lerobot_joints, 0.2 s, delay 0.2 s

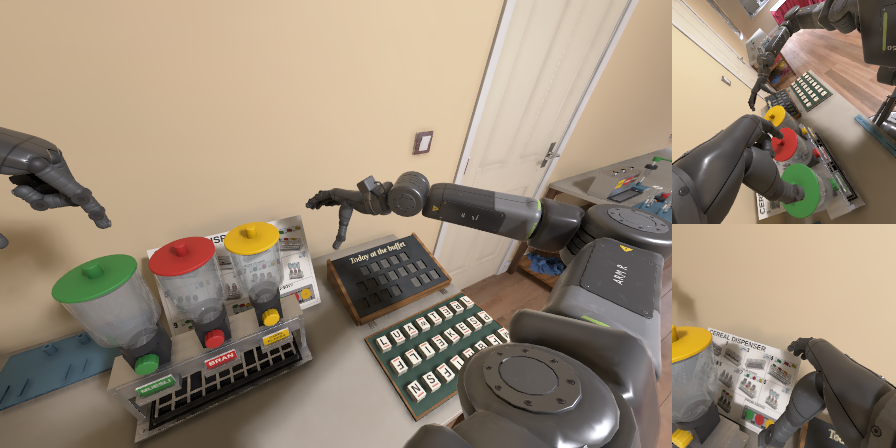R joints 61 95 -58 116 -93 28 -137, 463 -371 346, 35 49 -80, 94 -19 30, 96, tips 15 -22 117, 21 116 118, 4 116 119, -13 117 116, -28 112 97. L joints 107 16 -66 59 121 -100 -47, 469 30 509, 0 0 -100, 26 97 0, 55, tips 14 1 124, 15 -94 126, 6 -44 74, -10 -40 65, -21 -39 59. Torso joints 343. Base. Head -41 32. Camera 64 -61 676, 63 -56 -54, -66 -75 1
{"right_j1.pos": 61.1, "right_j2.pos": 95.0, "right_j3.pos": -58.5, "right_j4.pos": 116.1, "right_j5.pos": -93.5, "right_j6.pos": 28.3, "right_j7.pos": -136.5, "right_grip.pos": 100, "right_thumb_x.pos": 14.9, "right_thumb_y.pos": -22.2, "right_thumb_z.pos": 117.3, "right_index_x.pos": 21.0, "right_index_y.pos": 116.1, "right_index_z.pos": 118.2, "right_middle_x.pos": 4.1, "right_middle_y.pos": 116.3, "right_middle_z.pos": 119.2, "right_ring_x.pos": -12.6, "right_ring_y.pos": 116.8, "right_ring_z.pos": 115.7, "right_little_x.pos": -27.7, "right_little_y.pos": 112.2, "right_little_z.pos": 96.6, "left_j1.pos": 107.1, "left_j2.pos": 16.5, "left_j3.pos": -66.0, "left_j4.pos": 58.9, "left_j5.pos": 121.3, "left_j6.pos": -99.6, "left_j7.pos": -47.2, "left_grip.pos": 57, "left_thumb_x.pos": 14.5, "left_thumb_y.pos": 0.7, "left_thumb_z.pos": 124.4, "left_index_x.pos": 14.6, "left_index_y.pos": -94.3, "left_index_z.pos": 125.6, "left_middle_x.pos": 6.4, "left_middle_y.pos": -43.7, "left_middle_z.pos": 73.7, "left_ring_x.pos": -9.8, "left_ring_y.pos": -39.8, "left_ring_z.pos": 64.8, "left_little_x.pos": -21.2, "left_little_y.pos": -38.6, "left_little_z.pos": 58.8, "t1.pos": 343.0, "forward.pos": 0.0, "left.pos": 0.0, "turn_left.pos": 0.0, "pan.pos": -41.5, "tilt.pos": 32.4}

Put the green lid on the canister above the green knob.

{"right_j1.pos": 61.1, "right_j2.pos": 95.2, "right_j3.pos": -58.5, "right_j4.pos": 116.2, "right_j5.pos": -93.3, "right_j6.pos": 28.3, "right_j7.pos": -136.6, "right_grip.pos": 100, "right_thumb_x.pos": 14.9, "right_thumb_y.pos": -22.4, "right_thumb_z.pos": 117.2, "right_index_x.pos": 21.0, "right_index_y.pos": 116.7, "right_index_z.pos": 117.5, "right_middle_x.pos": 4.1, "right_middle_y.pos": 116.9, "right_middle_z.pos": 119.4, "right_ring_x.pos": -12.6, "right_ring_y.pos": 116.9, "right_ring_z.pos": 115.6, "right_little_x.pos": -28.0, "right_little_y.pos": 113.7, "right_little_z.pos": 95.3, "left_j1.pos": 107.4, "left_j2.pos": 16.5, "left_j3.pos": -65.7, "left_j4.pos": 59.1, "left_j5.pos": 121.5, "left_j6.pos": -99.9, "left_j7.pos": -46.6, "left_grip.pos": 57, "left_thumb_x.pos": 14.6, "left_thumb_y.pos": 0.8, "left_thumb_z.pos": 124.5, "left_index_x.pos": 14.7, "left_index_y.pos": -94.5, "left_index_z.pos": 125.6, "left_middle_x.pos": 6.4, "left_middle_y.pos": -43.7, "left_middle_z.pos": 73.8, "left_ring_x.pos": -9.8, "left_ring_y.pos": -39.9, "left_ring_z.pos": 65.8, "left_little_x.pos": -20.9, "left_little_y.pos": -38.8, "left_little_z.pos": 59.5, "t1.pos": 343.0, "forward.pos": 0.2, "left.pos": 0.0, "turn_left.pos": 0.0, "pan.pos": -41.3, "tilt.pos": 32.4}
